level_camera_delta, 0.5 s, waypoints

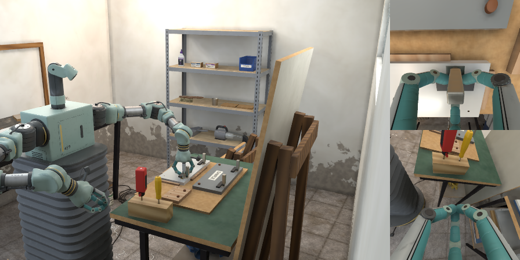R -344 677 1246, 53 67 52, 64 9 -77, 0, tips 0 -5 145, 5 7 148, -8 5 149. L -52 820 1836, 0 100 0, 7 0 -100, 25, tips 0 21 132, 17 -8 131, -18 -10 132. Base. Camera 859, 0 29 96, 100 -1 0

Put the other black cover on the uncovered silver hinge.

R500500500t500500500i496496497m508499497 L507503498500499500485t500498499i497500498m505502498 B500500500
